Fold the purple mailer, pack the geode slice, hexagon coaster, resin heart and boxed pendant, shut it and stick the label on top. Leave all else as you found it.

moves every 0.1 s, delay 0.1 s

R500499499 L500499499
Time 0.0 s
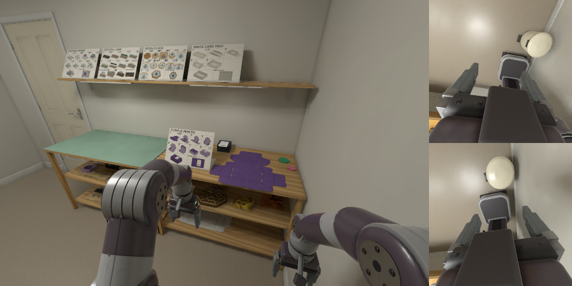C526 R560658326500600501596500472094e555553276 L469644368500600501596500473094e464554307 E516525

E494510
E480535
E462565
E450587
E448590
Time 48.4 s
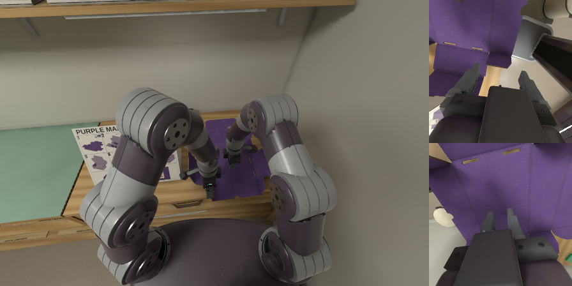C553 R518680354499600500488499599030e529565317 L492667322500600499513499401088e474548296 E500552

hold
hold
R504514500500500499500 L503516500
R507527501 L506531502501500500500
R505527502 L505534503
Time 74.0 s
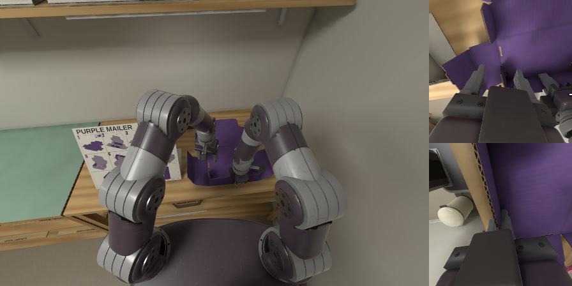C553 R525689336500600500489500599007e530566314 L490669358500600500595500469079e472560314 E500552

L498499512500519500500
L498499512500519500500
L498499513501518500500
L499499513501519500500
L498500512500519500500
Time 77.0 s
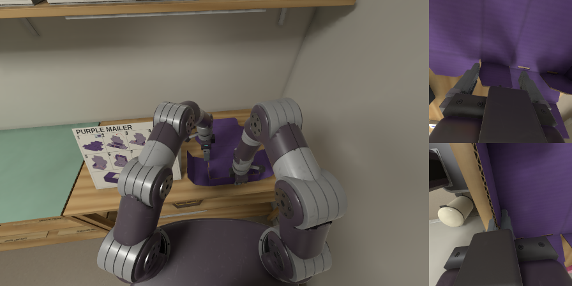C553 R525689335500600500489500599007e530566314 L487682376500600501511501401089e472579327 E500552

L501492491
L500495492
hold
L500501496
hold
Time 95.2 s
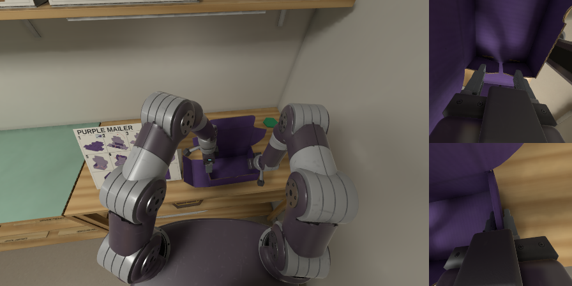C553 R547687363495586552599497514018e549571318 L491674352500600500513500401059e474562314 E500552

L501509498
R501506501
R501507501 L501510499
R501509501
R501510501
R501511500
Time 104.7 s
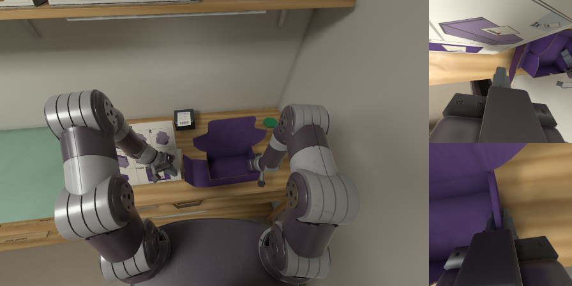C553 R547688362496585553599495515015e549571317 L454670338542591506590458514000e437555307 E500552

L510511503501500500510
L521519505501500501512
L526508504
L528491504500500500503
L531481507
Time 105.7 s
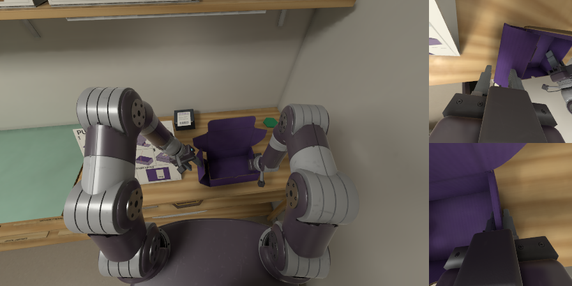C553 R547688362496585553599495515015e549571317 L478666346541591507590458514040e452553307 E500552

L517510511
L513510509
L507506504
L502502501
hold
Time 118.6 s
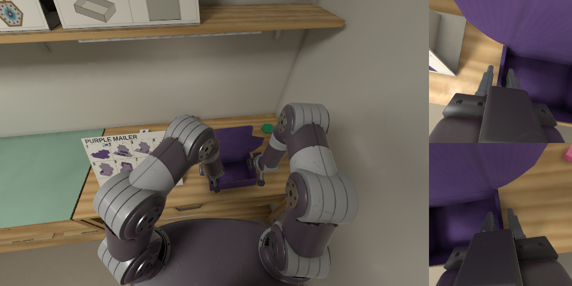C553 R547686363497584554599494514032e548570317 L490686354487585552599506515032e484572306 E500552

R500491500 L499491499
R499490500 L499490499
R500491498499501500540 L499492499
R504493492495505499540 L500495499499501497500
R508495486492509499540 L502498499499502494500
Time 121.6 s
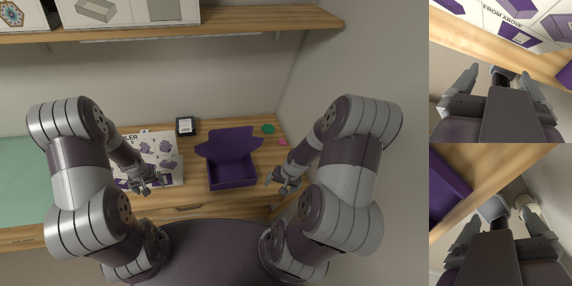C553 R568676323500600500594500466094e560554300 L427676324500600501594499534094e436554299 E500552

hold
L500500499500500500500
hold
hold
L500499499
hold
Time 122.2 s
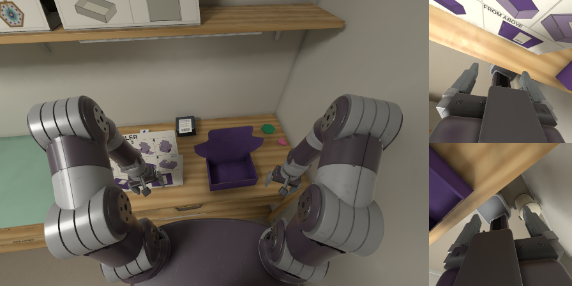C553 R568676323500600500594500466094e560554300 L427676324500600500594500534094e436554300 E500552

hold
L499499498
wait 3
B499501498
B497504491
B493509481
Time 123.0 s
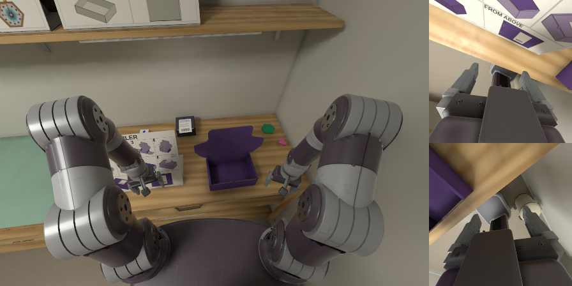C553 R568676323500600500594500466094e560554300 L427676323500600500594500534094e436554299 E500552

B490514471
B487518462
B484522454
B481526445
B479529438
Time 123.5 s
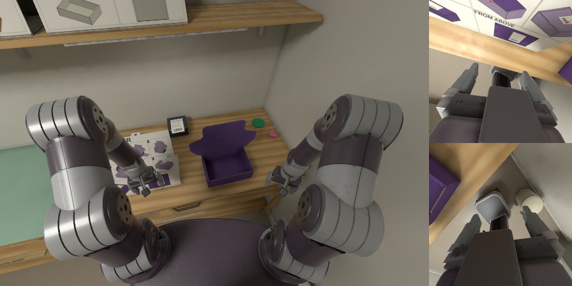C553 R568676323500600500594500466094e559554300 L427676323500600500594500534094e435554299 E500552

B477532432
B476535428
B475536424
B474538421
B474539420
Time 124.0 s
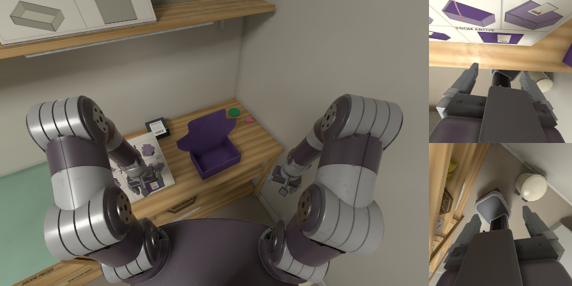C553 R568676323500600500594500466094e559554300 L427676324500600500594500534094e435554300 E500552

B474539420
B474537422
B475535425
B476534429
B478532434
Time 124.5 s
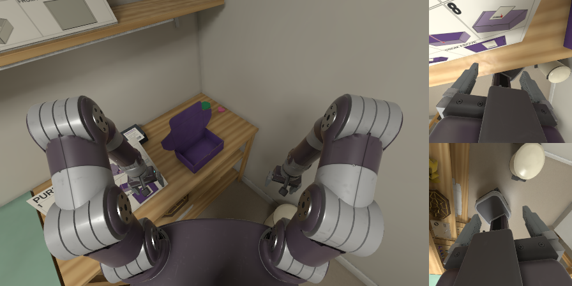C553 R568676323500600501594500466094e560554301 L427676324500600500594500534094e436554300 E500552

B480528441
B482525448
B485521455
B488517464
B491512474
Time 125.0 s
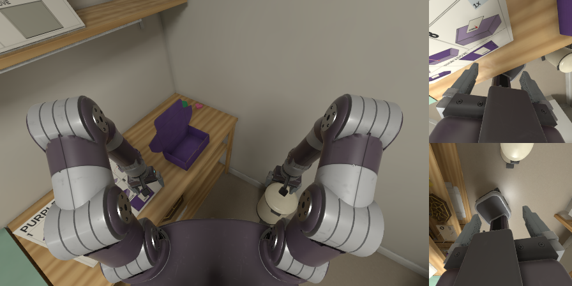C553 R568676324500600501594500466094e560554301 L427676324500600500594500534094e436554300 E500552

B494507484
hold
hold
hold
hold
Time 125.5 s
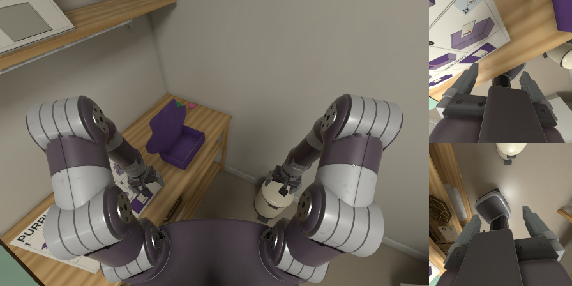C553 R568676323500600500594500466094e560554300 L427676324500600500594500534094e436554300 E500552

hold
hold
L496493498501501500500
L490484497501502501500
L483473496502503502500
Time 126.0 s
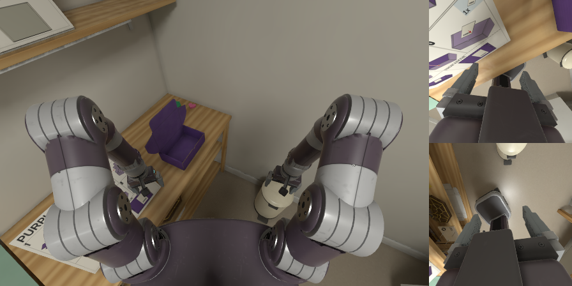C553 R568676323500600500594500466094e560554300 L426675323500600501594500533094e436553299 E500552

L477464494503505503500
L472458493503506503500
L470456494503506503500
L468456495503506504500
L466458496503506505500
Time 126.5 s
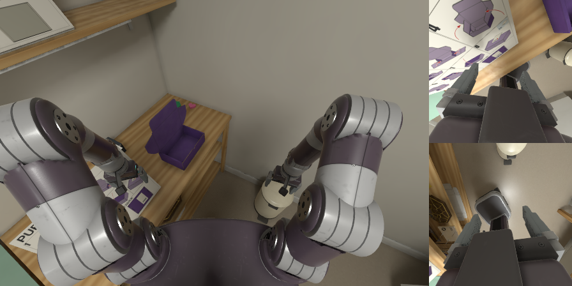C553 R568676323500600500594500466094e560554300 L414655321496600507597502525094e437543282 E500552

L462462500503507506500
L457466504503509508500
L453470507503509510500
L451472509503509510500
L451473510503509510500
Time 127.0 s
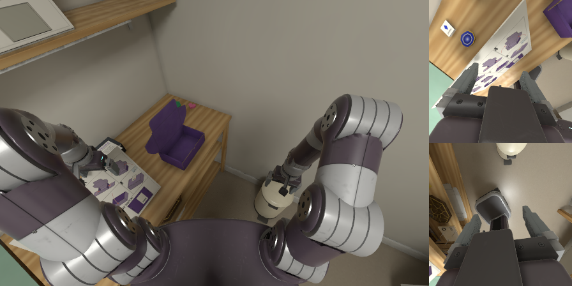C553 R568676323500600500594500466094e560554300 L392635322485598515599513511094e439538273 E500552

L451475510503509511500
L453486509502509510500
L455500508501509509500
L457516508499508507500
L458528507498508506500
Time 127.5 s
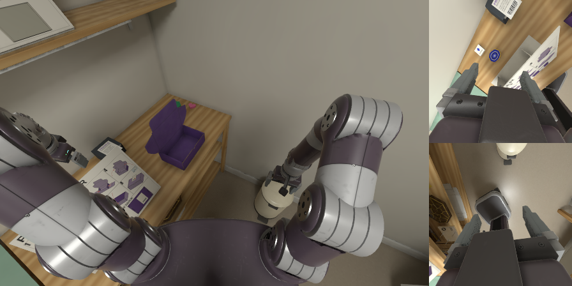C553 R568676323500600500594500466094e560554300 L367627327473594522596529494094e430540277 E500552

L460535506498508506500
L464538504497508505500
L472541500496509501500
L480545497494510498500
L489550493493510495500
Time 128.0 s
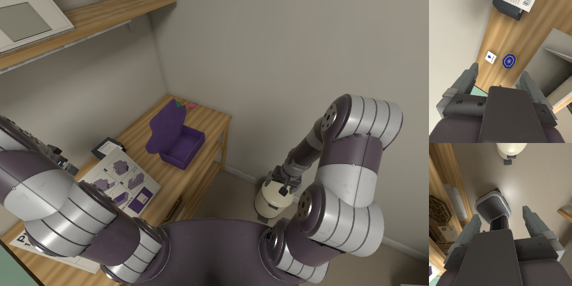C553 R568676323500600500594500466094e560554300 L347646330471593521591534477094e411553286 E500552

L495553489492511492500
L498553488491512491500
L499552488491512491500
L499551488491511491500
L500547488491510492500
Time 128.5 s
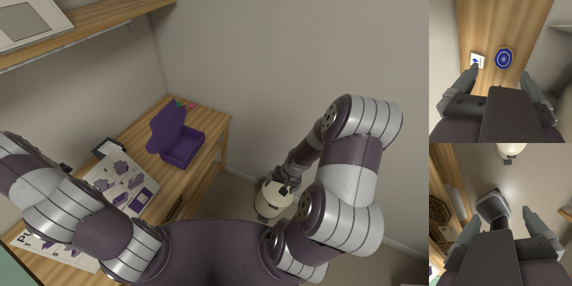C553 R568676323500600500594500466094e560554300 L343674325489599510588514454094e394572293 E500552

L500535491494508494500
L500522494496505496500
L501510496
hold
L501499499
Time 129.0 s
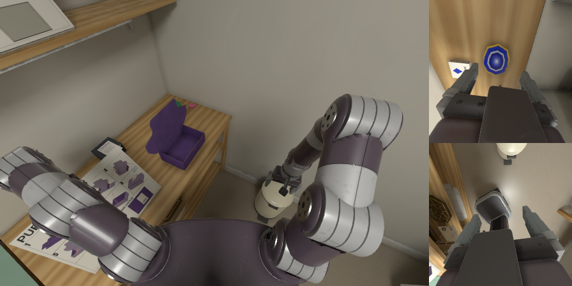C553 R568676323500600500594500466094e560554300 L342691321501600500582499443094e387588296 E500552

hold
L500500499
L499505500500498500500
L498511501500495500500
L496518502500492501500
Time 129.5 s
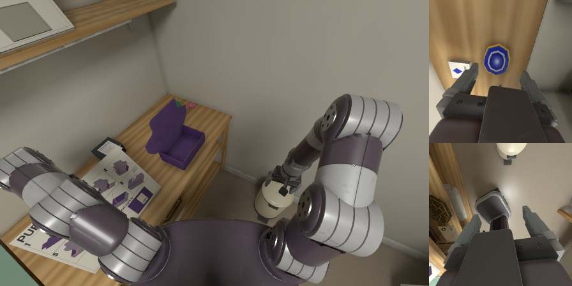C553 R568676323500600500594500466094e560554300 L342692322501600500583499444094e387589296 E500552

L495524502501491501500
L497523501501493501500
L499520500
L501514499
L501508499
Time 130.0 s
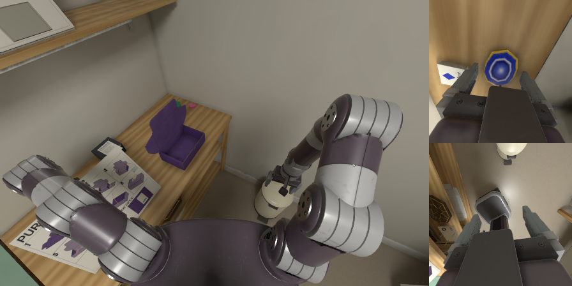C553 R568676323500600500594500466094e560554300 L340704323500600500589500455094e384600298 E500552

L501504499500499500500
hold
hold
hold
hold
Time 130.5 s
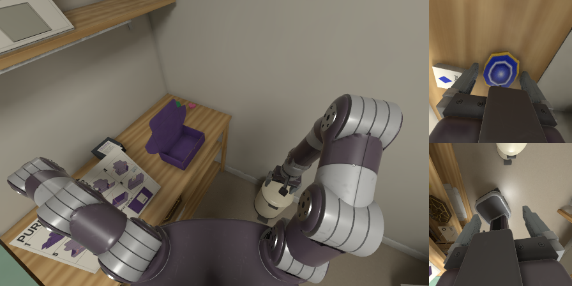C553 R568676323500600500594500466094e560554300 L339706323499600501589501455094e383601298 E500552

L501501499500500499460
L501501499500500499460
L501501499500500500460
L501501499500500500490
L501500499500500499490
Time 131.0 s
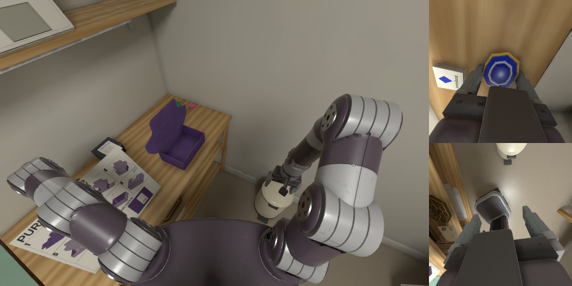C553 R568676323500600500594500466094e560554300 L340706323499600501589501455074e384601298 E500552

L501494499500500499490
L501486499
L501481499
L501482499
L501488499
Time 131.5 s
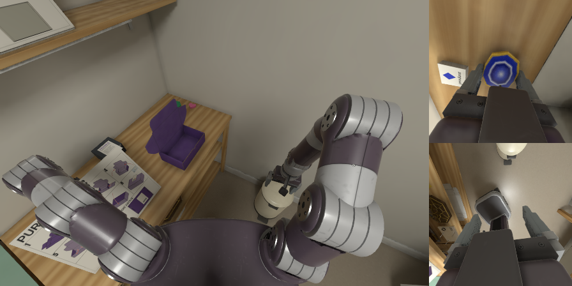C553 R568676323500600500594500466094e560554300 L340702323500600501589500455074e385598297 E500552

hold
hold
hold
hold
hold
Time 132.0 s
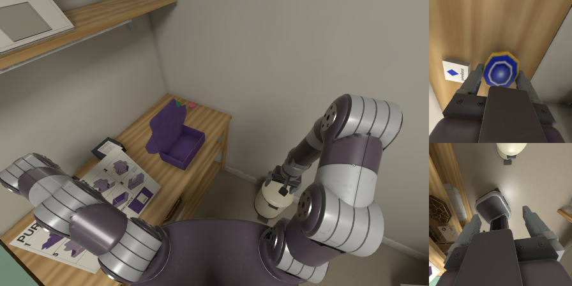C553 R568676323500600500594500466094e560554300 L340699323500600500589500455074e385596297 E500552

L502498499
L502498499
hold
hold
L503493504
L506487510500498501500
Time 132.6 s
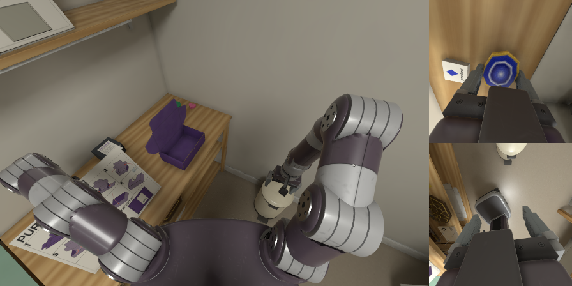C553 R568676323500600500594500466094e560554300 L340699323500600500589500455074e385595297 E500552

L510478519500497501500
L514472527500496500500
L515467532501495500500
L517465534501494501500
L521466534502493501500
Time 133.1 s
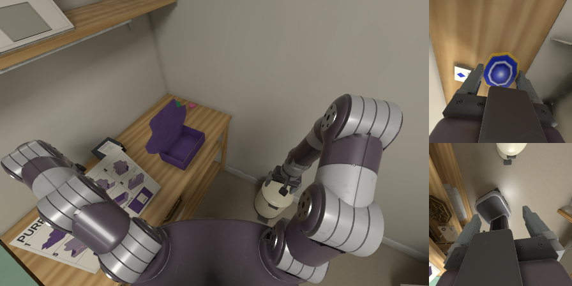C553 R568676323500600500594500466094e560554300 L346688335499600501592501461074e391587303 E500552

L524468534503491500500
L528471533504490500500
L531472533504490501500
L532473533504489501500
L532473532505489501500
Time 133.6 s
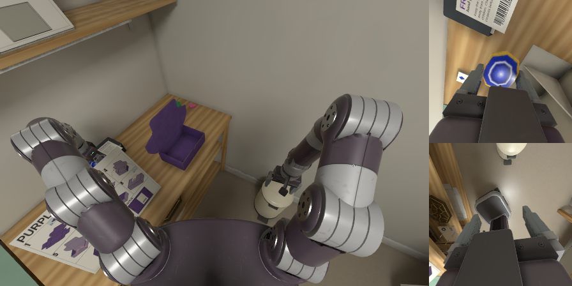C553 R568676323500600500594500466094e560554300 L359671354496600506597505477074e402576309 E500552

L533473532505489501500
L533473531505489501500
L535474527504490501500
L538477521504491500500
L543480511504491499500
